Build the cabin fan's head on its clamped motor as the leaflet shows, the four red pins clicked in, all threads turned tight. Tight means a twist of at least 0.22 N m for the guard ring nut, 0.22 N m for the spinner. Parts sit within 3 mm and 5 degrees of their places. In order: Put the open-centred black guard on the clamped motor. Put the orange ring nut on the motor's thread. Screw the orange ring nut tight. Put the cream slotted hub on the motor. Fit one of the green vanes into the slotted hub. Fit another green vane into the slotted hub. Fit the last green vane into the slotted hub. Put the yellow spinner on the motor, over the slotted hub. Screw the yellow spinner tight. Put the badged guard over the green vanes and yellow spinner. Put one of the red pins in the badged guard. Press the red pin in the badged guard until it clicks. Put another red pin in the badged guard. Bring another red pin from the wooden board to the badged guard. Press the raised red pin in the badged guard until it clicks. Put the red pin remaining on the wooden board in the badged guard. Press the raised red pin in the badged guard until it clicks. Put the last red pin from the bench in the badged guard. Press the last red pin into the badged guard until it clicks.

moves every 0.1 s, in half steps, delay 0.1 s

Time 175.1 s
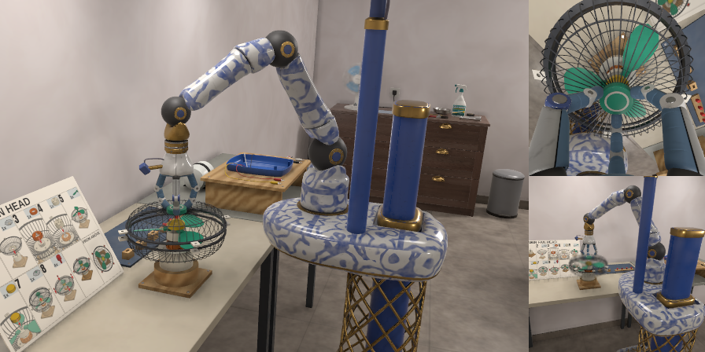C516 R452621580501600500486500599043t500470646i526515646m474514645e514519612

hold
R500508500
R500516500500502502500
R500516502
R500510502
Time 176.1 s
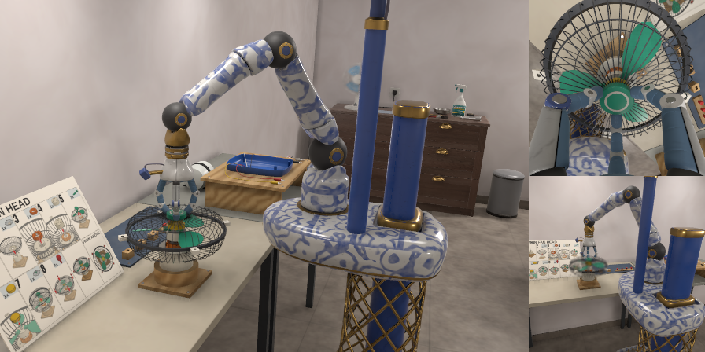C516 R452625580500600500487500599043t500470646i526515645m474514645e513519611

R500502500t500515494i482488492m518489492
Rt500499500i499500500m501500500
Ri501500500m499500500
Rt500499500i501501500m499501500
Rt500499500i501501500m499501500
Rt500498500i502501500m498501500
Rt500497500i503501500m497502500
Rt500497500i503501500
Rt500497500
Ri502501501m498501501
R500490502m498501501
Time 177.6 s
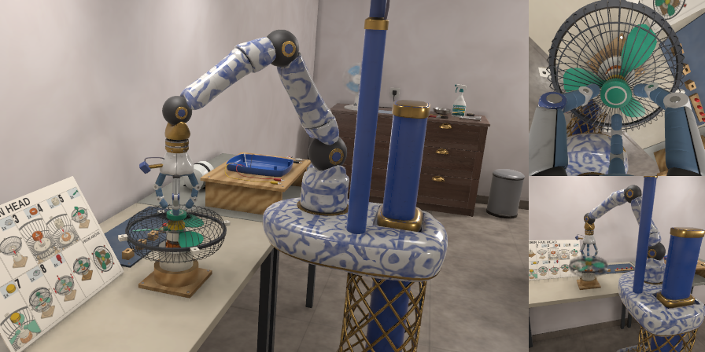C516 R451620581499600499487501599055t500464646i531518647m469517646e516518613

R475486602486508551500t500512500i489494500m511494500
R470502620488512555500t500506498i491495497m508495497
R469514626493514549500t500517493i478488488m521488489
R467524625500514534500t500503500i498499500m502499500
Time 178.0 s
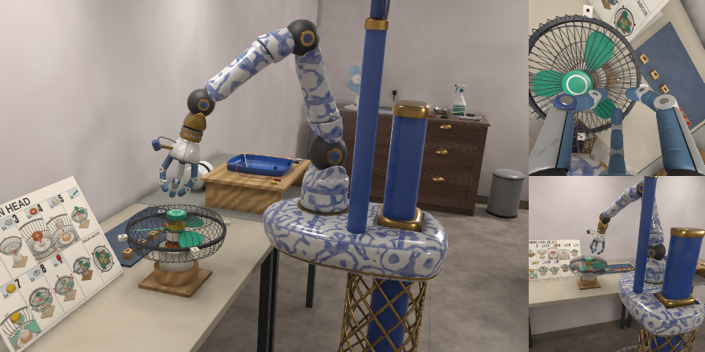C516 R446616600468594491492507599028t500478646i519511647m481511646e530511623

R466530623507516516500t500505499i494496498m506497498
R464536621510516503500t500511495i487492492m513492492
R464544619510516497500t500498501i502501501m498501501
R464554617508516493500t500494504i509506505m491505505
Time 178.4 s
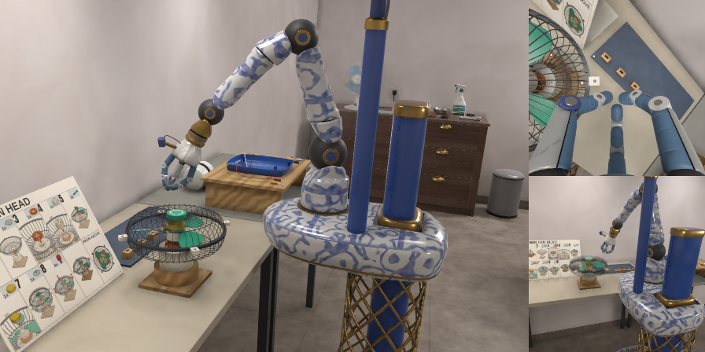C516 R439622626453588498502503600005t500487643i508504642m492505641e528511628

R466562613505514488500t500491505
R467572605503514480500
R468584594498514470500e403562547
R473592580493514458500e397580549
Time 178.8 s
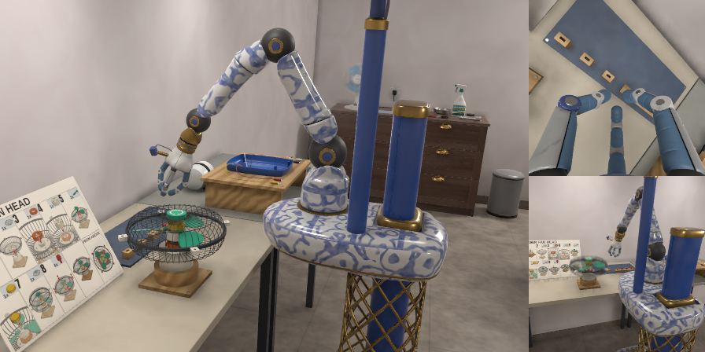C516 R431635650462592506512499599021t500481647i516509646m484509646e511519635

R478596562491512451500i501500500
R486584535491508457500
R493560517494504472500
R498534506497502488500
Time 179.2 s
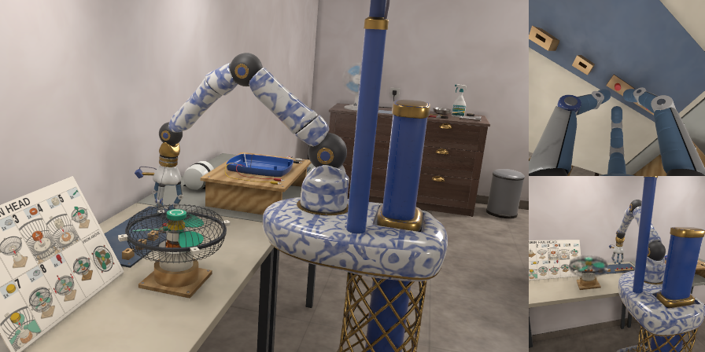C516 R428654663494600501521500598023t500481647i517510646m483510646e490538644

R500516500
R500508498500500500500
hold
hold
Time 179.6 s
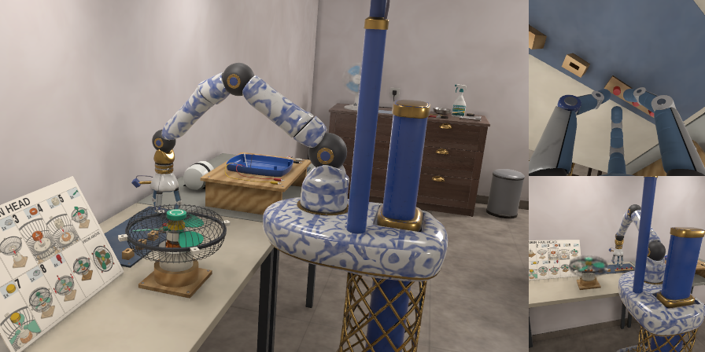C516 R428659664500600500521500598023t500481647i517510646m483510646e486544646

R500500500
hold
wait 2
R500516500
R500532500t500503500i498499500m502499500
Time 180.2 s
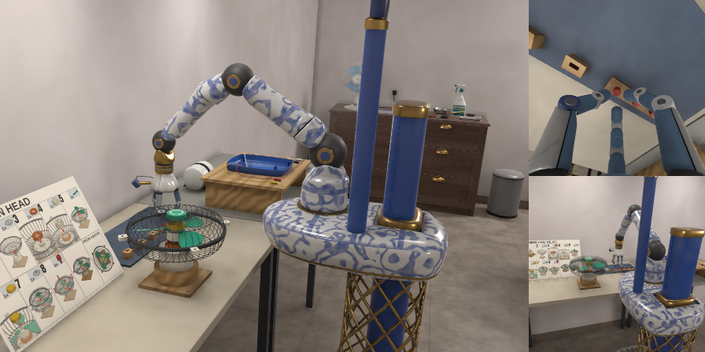C516 R427660664500600500521500598023t500481647i517510646m483510646e486544646

R500534500t500505500i496498500m504498500
R500524500t500505500
R500512500t500505500i496498500m504498500
Rt500505500i496497500m504498500
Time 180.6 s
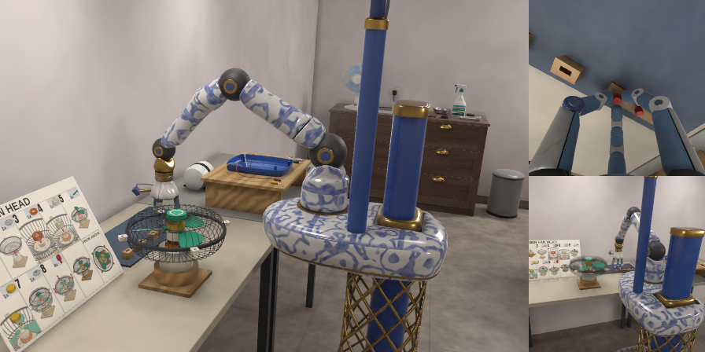C516 R428666664500600500521500598015t500485647i514508646m486508646e484547646

R500500500t500505500i496497500m504498500
Rt500501499i499499499m501499499
R500498500t500510494i487492492m513492492
R500486500t500520487i475486481m524486481
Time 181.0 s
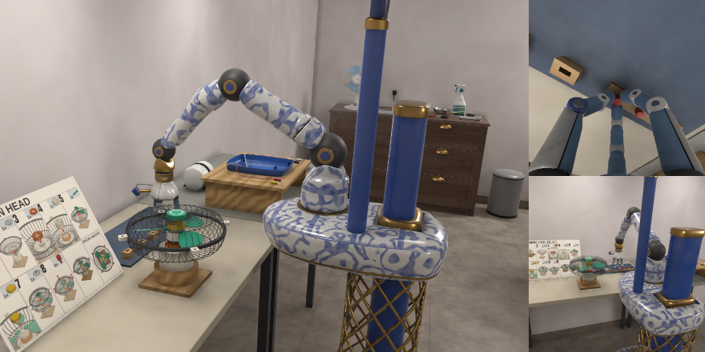C516 R427666664500600500521500598011t500488647i512507647m488507647e484548646

R500470500t500526482i469482473m531482473
R500452500t500525483i469483474m530483475
R502444502t500524484i470483475
R500450502
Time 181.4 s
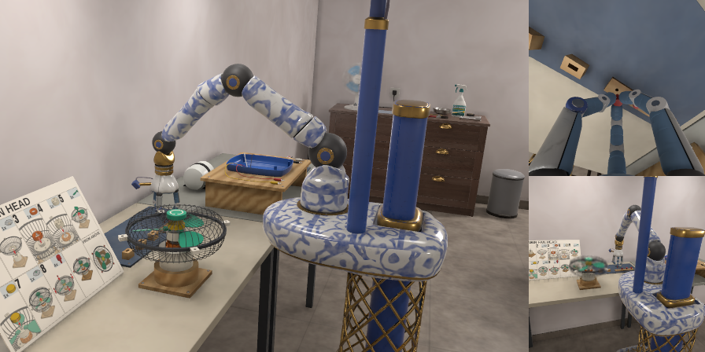C516 R427659664499600500521500598007t500490645i511506645m490506645e486544645

R500466500
R500482500
hold
hold
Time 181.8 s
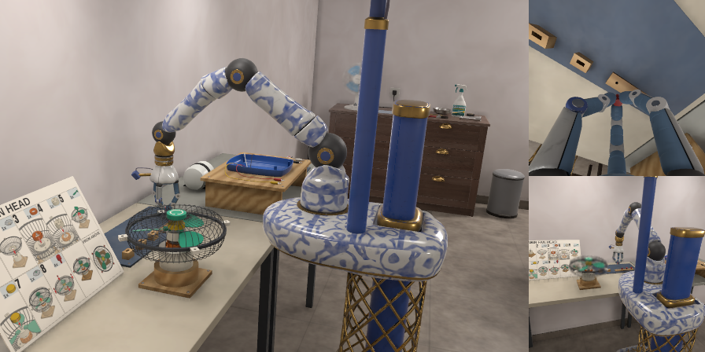C516 R427653664500600500521500598007t500490645i511506645m490506645e489540645

hold
R503480486501502508500
R508458465503506520500
R516440437505512540500
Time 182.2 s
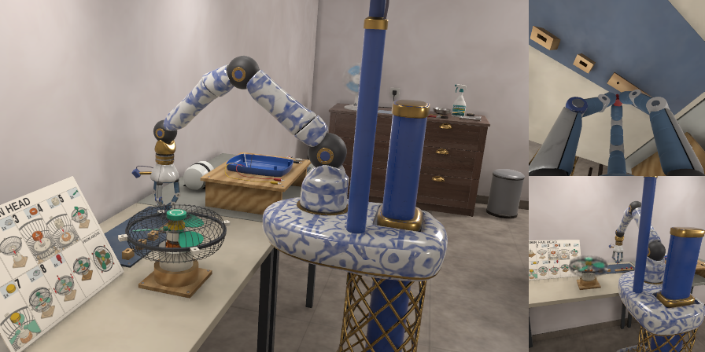C516 R428650662495600500523501597007t500490645i511506645m490506645e490538644

R518434415504518552500
R521430402497520546500
R521434396490520529500
R519440392486520501500
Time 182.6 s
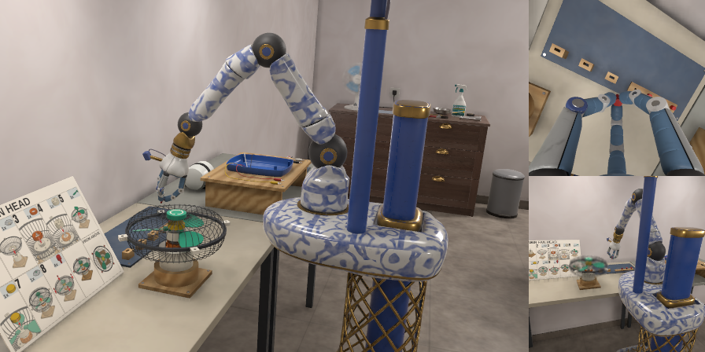C516 R431636643464593504534509594007t500490645i511506645m490506645e507521633

R514444391484520473500
R510450391489522453500e487510457
R511460397494520444500
R509490423499514456500
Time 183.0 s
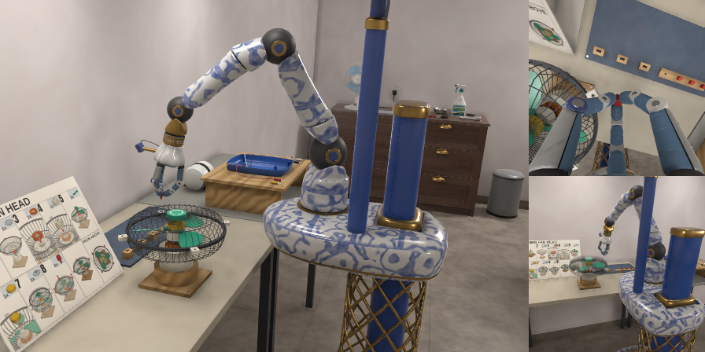C516 R434624620484599500550508586007t500490645i511506645m490506645e513518622

R505518452500506476500
R503526480499502490500
R502520496
R500512502
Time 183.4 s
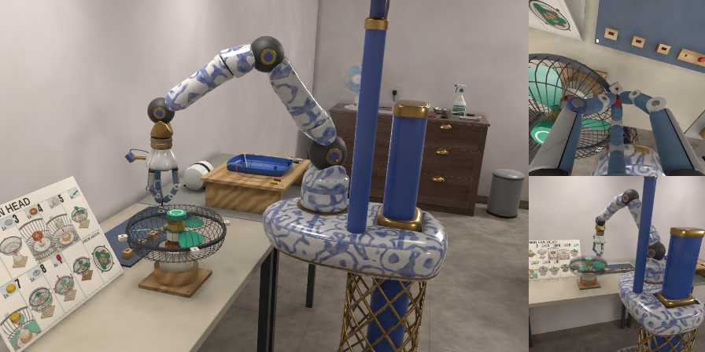C516 R436627611500600500555500584007t500490645i511506645m490506645e506523617

hold
R500502500
hold
hold
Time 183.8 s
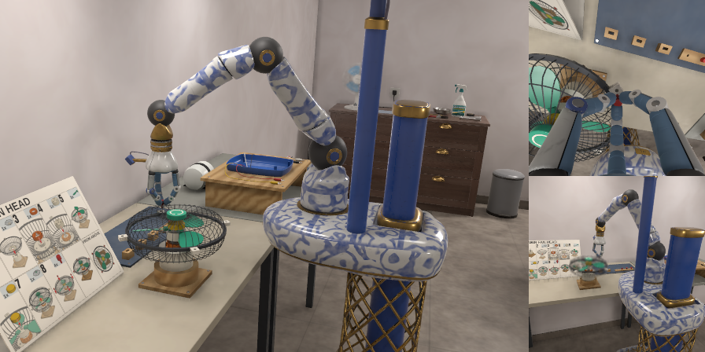C516 R436628611500600499555500584007t500490645i511506645m490506645e505523617

hold
R496508500i469483474m530484476
R494516498
R496520498
R500520500
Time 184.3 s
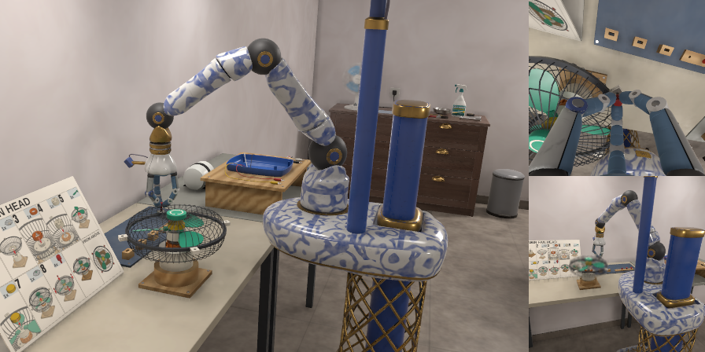C516 R435631611500600499555500584007t500490645i511506645m490506645e504524617

R500520502
R500524500
R500524500
R500526500
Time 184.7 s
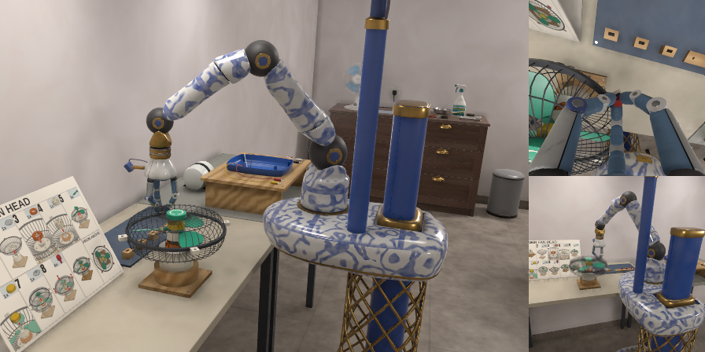C516 R435634611500600499555501584007t500491645i510507645m490506645e502526616

R500526502i470482475m529483476
hold
R502518502
R502510502
R500508502
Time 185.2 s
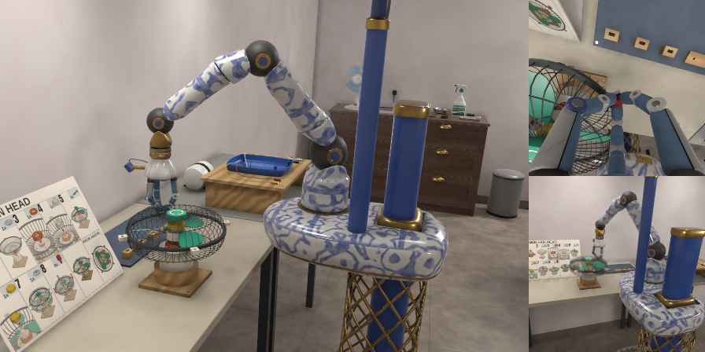C516 R435634611500600499555501584007t500491645i511507645m490506645e502526616

R500506502
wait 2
Rt500512493i483490489m516491490
Rt500500499i499500500m501500500
Rt500499500i501500500m499500500
R500506500t500499500i501501500m499501500
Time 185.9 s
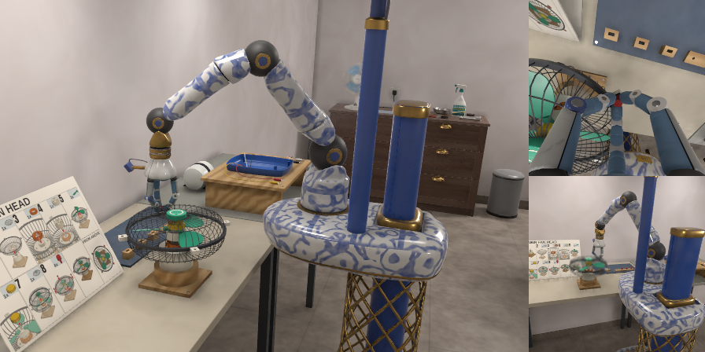C516 R435634611500600499555501584008t500489645i511507646m489506645e502526616

Ri501501500m499501500
hold
R500502500
R500498500m499501501
R500488500t500500499m499501501
R502478500
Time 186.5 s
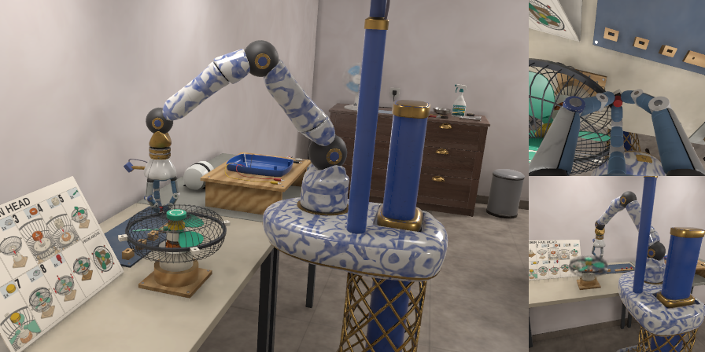C516 R435633611500600499555500584012t500488645i513508646m488507645e502526616

R502474502t500497501i497497500m497502501
R500480502t500496502
R500490500
Ri496498500
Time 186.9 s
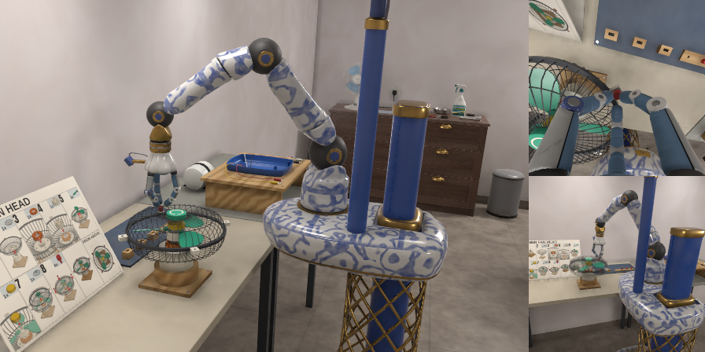C516 R435629611500600499555500584014t500485646i511506646m485509646e504524617

R500502500i496498500
R498506500m499500500
R500510500i496498500m499500501
R500512500i496498500
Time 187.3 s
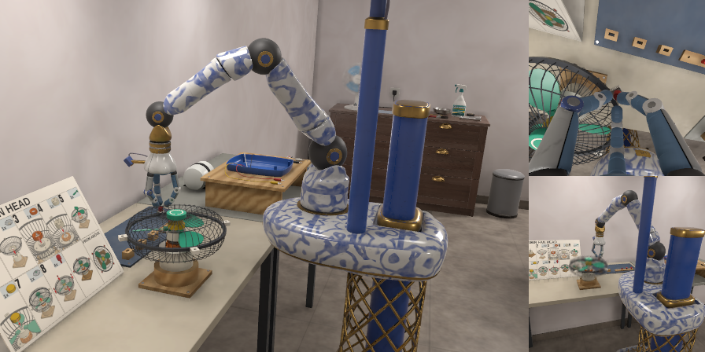C516 R435630611500600499555500584013t500484646i507504646m484509646e504524617

R500514500t500503499i498498498m503499499
R502518500t500508497i493496495m510495495
R502516498t500513494i488493491m515491491
Ri487493492m514492492
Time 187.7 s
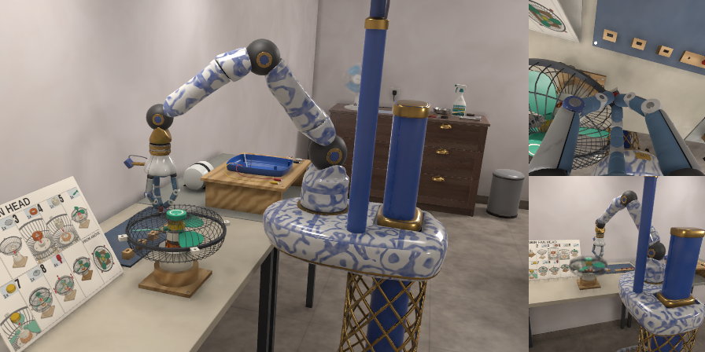C516 R435631612500600500555500584003t500488645i503502643m489507644e503525616

R504506494t500506497i491495495m507496496
R504498494t500498501i499500501m497502502
R504482494t500497501i500501501m496502502
R502466496m497502502
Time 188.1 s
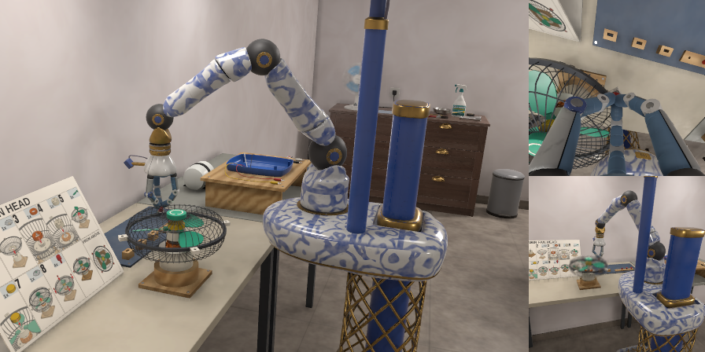C516 R435631611500600500555500584002t500489645i503502644m490505644e503525616

R501460512500498504500
R498470530499492512500t500497501i506503502m498502502
R498490554500478524500t500494501i511506502m496503501
R497514578505462540500t500494501i513507502m495503501
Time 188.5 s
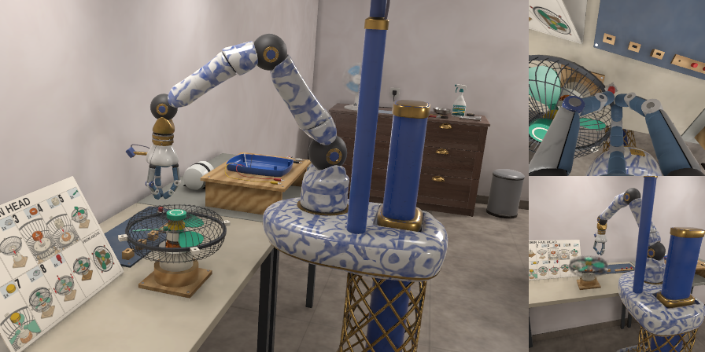C516 R435624615494600499551504586008t500486646i506504645m488507645e508521618

R499534596513448547500i509505501m496502501
R499544602523442545500
R497552604530440530500
R493556605535438510500
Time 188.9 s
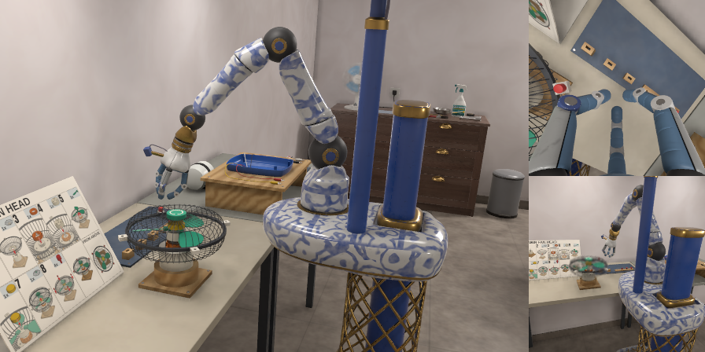C516 R433632635464593502513503599022t500481646i516509646m483510646e515517628

R491560607534438492500
R491560605529438480500
R491562601522438468500
R490564593511438457500
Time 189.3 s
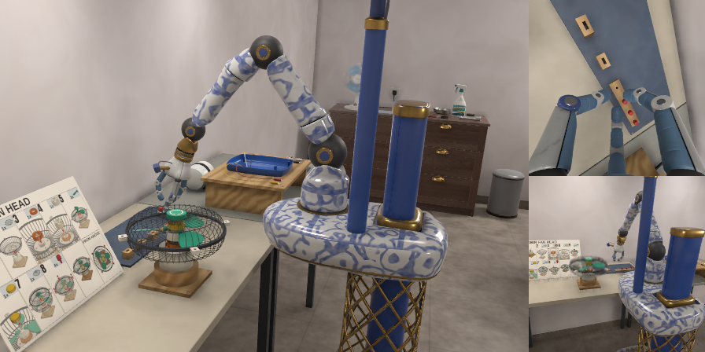C516 R432644658469595506466483593023t500481646i517510646m483510647e506523642

R491560579503448456500
R492552559496464464500
R496538534494480476500
R499526518497490488500
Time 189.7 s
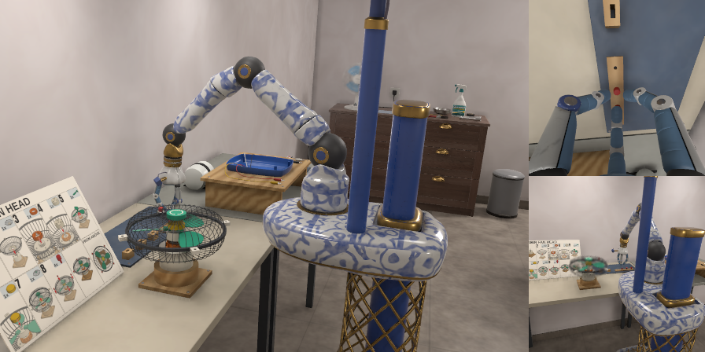C516 R431657673496600500434497575023t500481646i517510646m483510647e494539658

R499514508500496496500
R500506502
hold
R500500498
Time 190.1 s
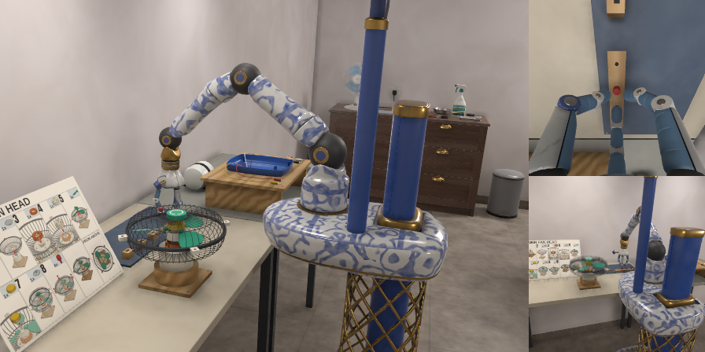C516 R431659675500600499432500573023t500481646i517510646m483510647e491544660

hold
hold
R500500500
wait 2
R500518500
R500534500t500502500i498499500m502499500
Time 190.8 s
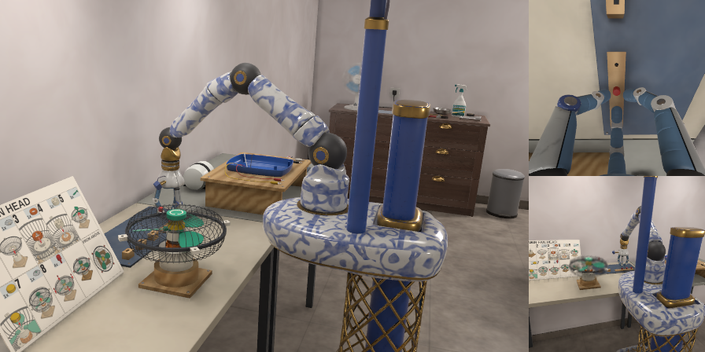C516 R431660674500600500432500573023t500481646i517510646m483510647e491544660

R500534500t500504500i496498500m504498500
R502524500t500504500
R502512500t500504500i496498500m504497500
Rt500504500i496497500m504497500
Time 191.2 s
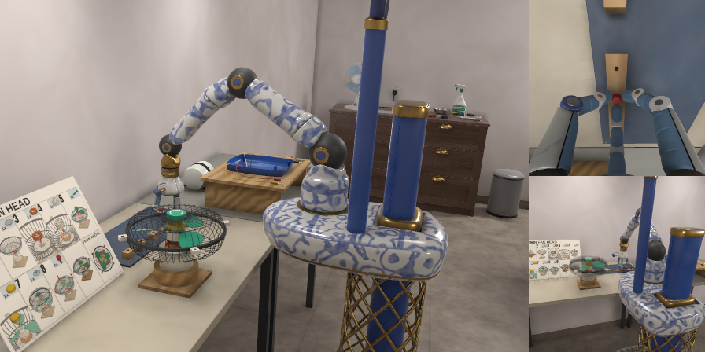C516 R431666674500600500432500573016t500484646i514508647m486508647e489548661

Rt500504500i496497500m504497500
Rt500500501i498499500m501500500
R500498500t500509495i488493492m513493492
R500486500t500519488i476486482m525486482
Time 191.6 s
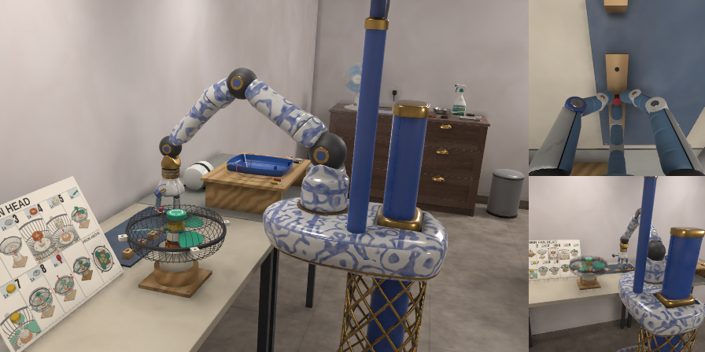C516 R431666674500600500432500573011t500487647i512507647m488507647e489548661

R500470500t500526482i469482472m532482472
R500452500i470483474m531482473e518476501
R500444500500500498500t500524484m530483474
R500450500
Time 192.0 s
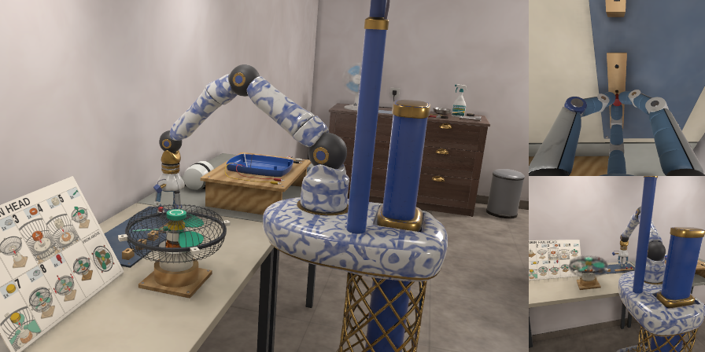C516 R431661674500600500432500573007t500489645i510506646m490505646e491545661

R500466500t500523485
R500482502
hold
hold
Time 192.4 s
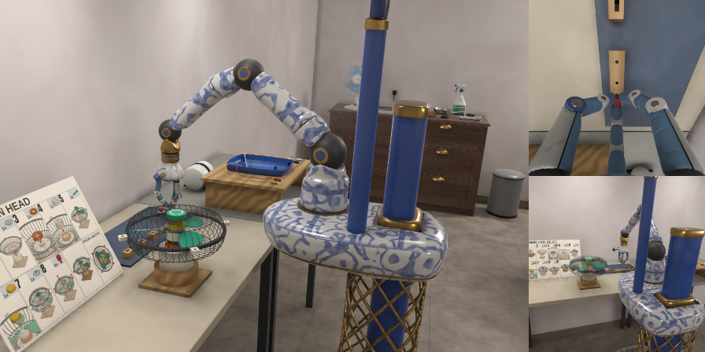C516 R431653674500600500432501573007t500489645i510506646m490505646e494541660

hold
R511482483503496510500
R524464464508490522500
R544450441514476535500
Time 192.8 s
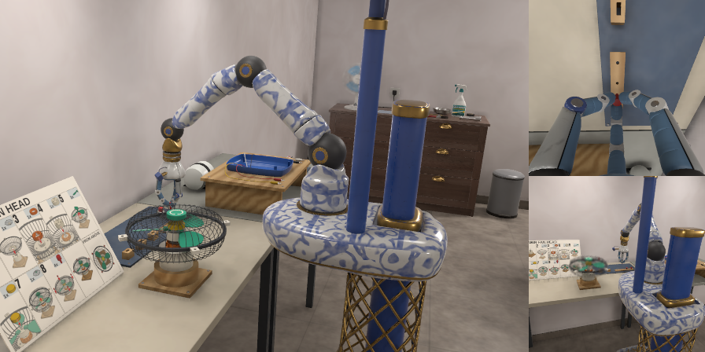C516 R432650672495600501431496572007t500489645i510506646m490505646e495539659

R557446420519462543500
R566444407516454533500
R567448403511452517500
R566454405510452505500
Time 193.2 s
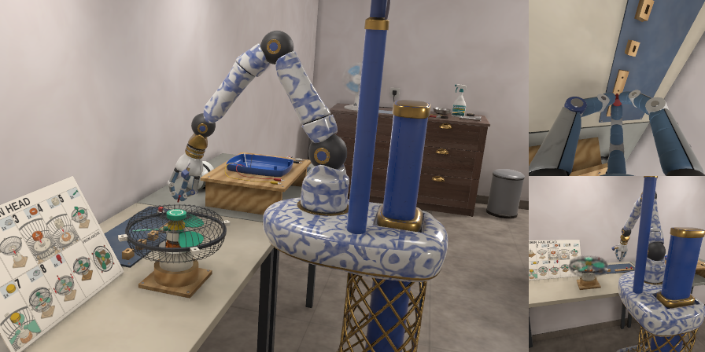C516 R444639655469595508418469548007t500489645i510506646m490505646e513519646

R565456403508450499500
R567456401507450491500
R565458403507450483500
R563462401505450480500
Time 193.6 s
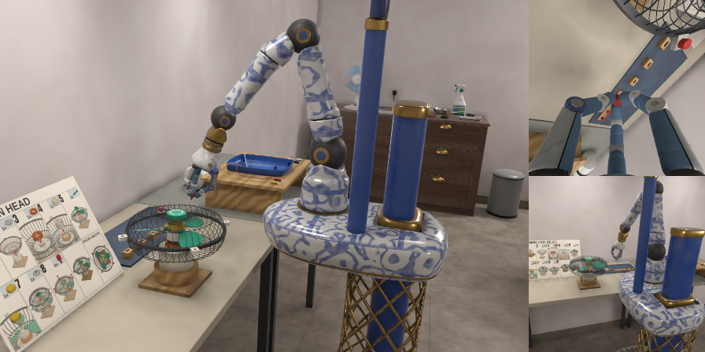C516 R458629635468595503406468514007t500489645i510506646m490505646e531511636

R565464397502450478500
R565466397502448478500
R565470395504448478500
R563482395506454472500
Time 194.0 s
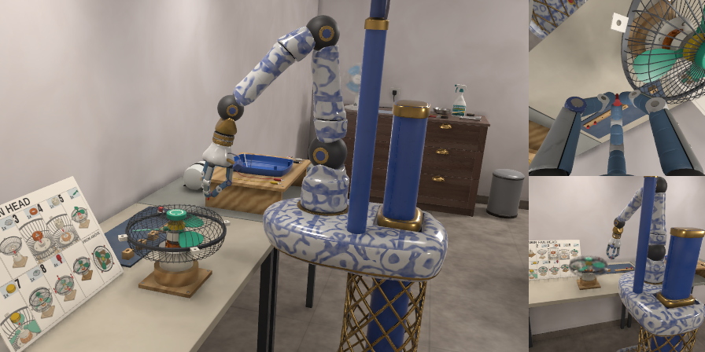C516 R472622613481598498405481477007t500489645i510506646m490505646e543508628

R559498404508462467500
R540522435504476476500
R518542469501490486500
R505538488
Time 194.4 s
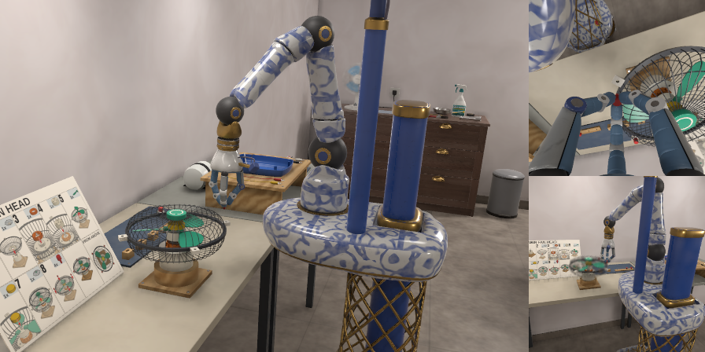C516 R483623597498600500411499455007t500489645i510506646m490505646e540508627

R502524496
R502512498
R500506500
Ri470482474m531484474
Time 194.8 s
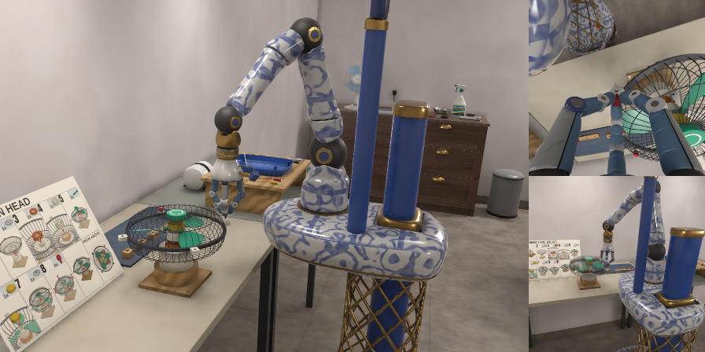C516 R483628596500600500411500455007t500489645i510506646m490505646e532510629

hold
hold
R502508500
R504516500
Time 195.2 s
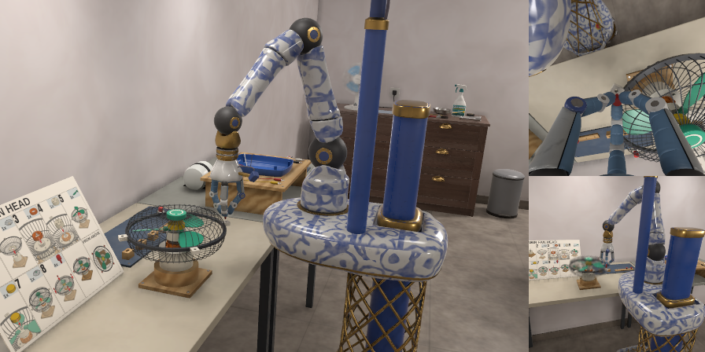C516 R483629596500600500411500455007t500489645i510506646m490506646e532510629

R502520500
R500520502
R500520500
R500522500
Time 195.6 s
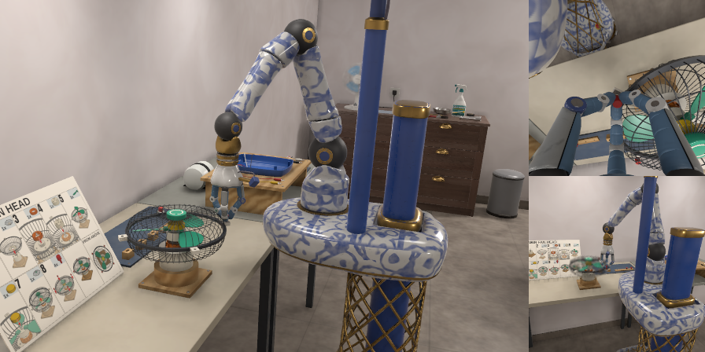C516 R483633596500600500411500455007t500489645i510506646m490505645e529511630

R500522500
R500524500i470482475m530484475
R500526500
R500524502
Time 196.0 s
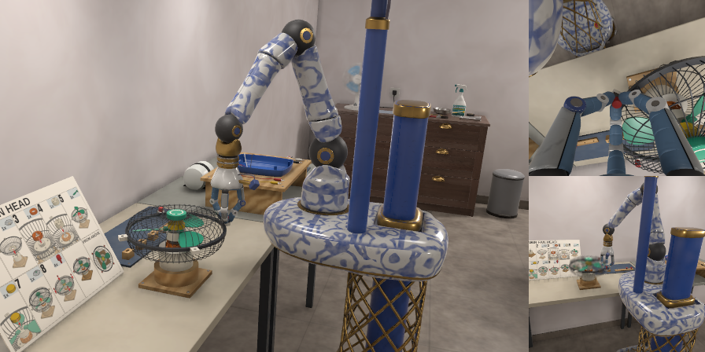C516 R483634596499600500411499455007t500488645i510506644m490503644e527511630

R500516502
R500508502
R500504502502500498500
hold
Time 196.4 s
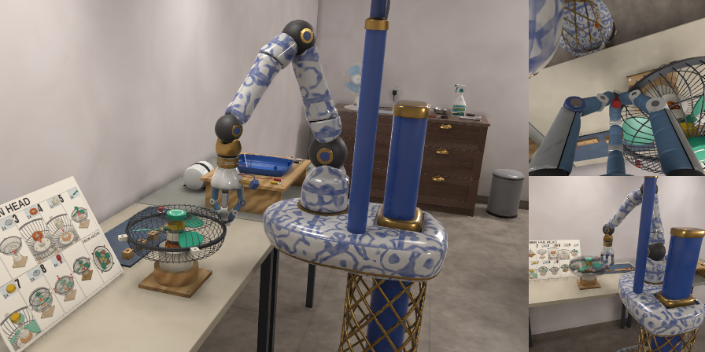C516 R483634596500600500411500455007t500488645i510506645m489503644e527511630

hold
Rt500519489i477486483m524488483
Rt500507497i491495496m509496496
Rt500499500i500500501m500500501
Rt500499500i501501500m499501500
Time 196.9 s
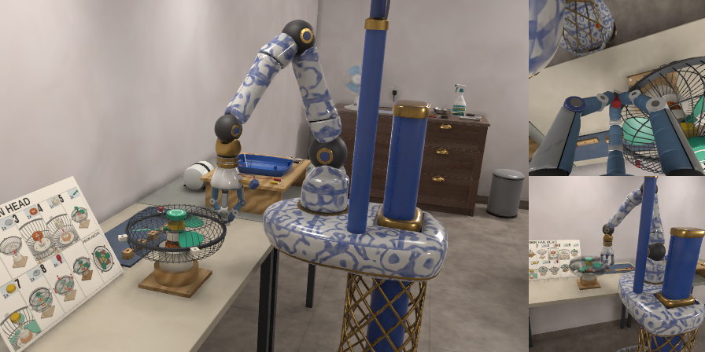C516 R483634596500600500411500455008t500488646i510506645m489503645e527511630

Rt500499500i501501500
hold
R500504500t500500499m500501500
R500500500
R500496502i501501501
R500484502t500501499
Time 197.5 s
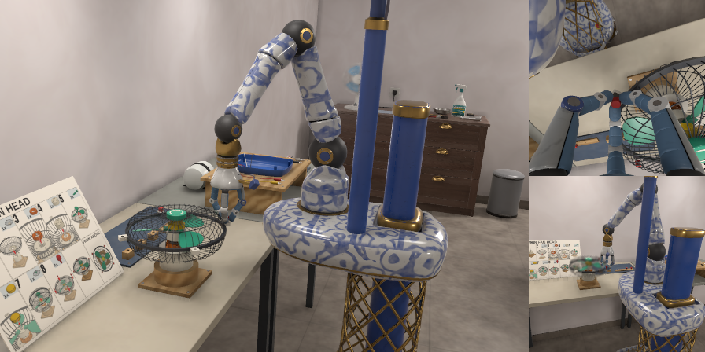C516 R483634596500600500411500455012t500485646i511507645m487504645e527511630

R500474500t500501501i503501502m498505502
R500476500t500503501i502501501m498504502
R500486500
Rt500504500
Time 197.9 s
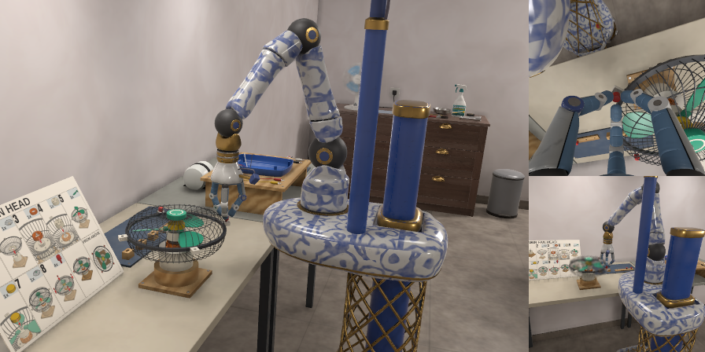C516 R483630596500600500411500455014t500486646i513508647m486507646e531510629

R500500500t500505500
R500504500
R500506500t500504500
R500510500t500505500
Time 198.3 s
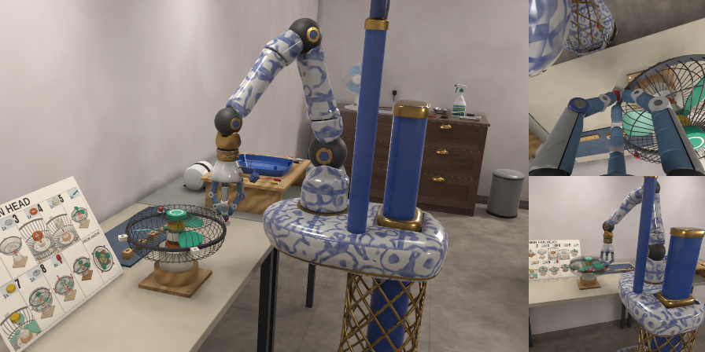C516 R483629596500600500411501455012t500491646i514508647m485508647e531510629

R500514500t500502499i496497498m505498498
R498518500t500505497i489493495m511494495
R498518500t500507496i483490491m517490491
R498516500t500505498i487492493m513492493
